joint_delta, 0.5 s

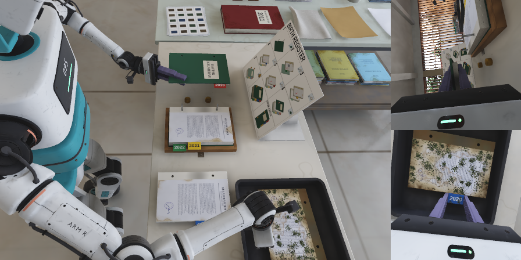R joints 55 38 -53 63 -126 75 25, 626 -362 799, 26 -3 -96, -13 -99 0, 48. L joints -12 65 -32 109 -129 -28 -93, 471 242 896, 84 -55 -1, -1 0 -100, 16. Torso joints 370. Base. Camera 346 -534 1656, 14 56 -81, 98 -18 5

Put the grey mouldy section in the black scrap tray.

R502498498496499505499512 L499498501499497496495484 B500500500
